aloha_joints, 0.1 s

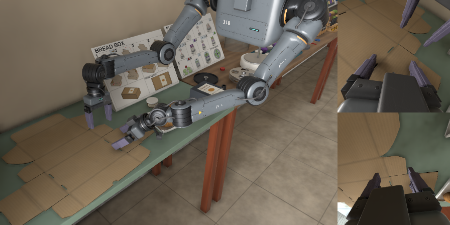R joints 44 0 10 53 -33 -94 111, 666 -246 851, 7 7 -100, -100 -7 -7, 79. L joints 37 -7 -30 50 -31 -28 11, 650 -136 821, 47 -64 -62, -81 -59 0, 94. Torso joints 424. Camera 1133 603 1520, -59 -58 -56, -70 71 1
[0.638, -0.126, -0.532, 0.878, -0.545, -0.494, 0.185, 1.00, 0.772, 0.007, 0.181, 0.919, -0.575, -1.640, 1.935, 0.85, 0.424]

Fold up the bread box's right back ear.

[0.640, -0.128, -0.535, 0.863, -0.542, -0.497, 0.183, 1.00, 0.724, -0.010, 0.225, 0.995, -0.602, -1.674, 1.927, 0.85, 0.423]
